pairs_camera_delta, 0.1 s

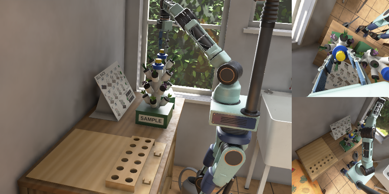R 112 -320 1929, -5 93 36, 52 33 -79, 54. Base. Camera 790, 5 -93 -36

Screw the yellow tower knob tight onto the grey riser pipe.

position x=+6 y=-26 z=-19 rotation rx=+0.1 ry=-0.1 rz=+0.0 | base forward=+0 left=+0 turn_left=+0.0
